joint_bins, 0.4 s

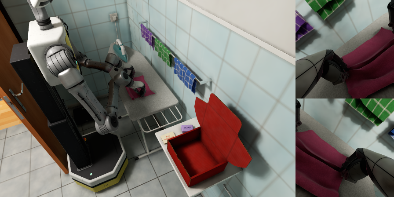R joints 14 27 -60 117 -12 -84 68, 483 -90 46, 5 0 -100, 100 -1 5, 0, tips 19 49 131, 25 57 135, 7 55 133, -11 53 132. L joints 6 27 -49 119 -11 -78 57, 483 137 45, 5 0 -100, -100 0 -5, 0, tips 18 -49 131, 25 -62 134, 6 -62 133, -11 -59 131. Torso joints 896. Base. Camera 183 -1079 999, 24 67 -70, 92 -39 -6

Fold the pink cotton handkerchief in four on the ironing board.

130 128 130 136 129 119 125 0 127 114 134 130 135 132 128 130 130 128 127 128 130 128 130 136 130 120 125 0 128 128 128 128 129 128 128 130 128 128 128 128 128 128 128 128
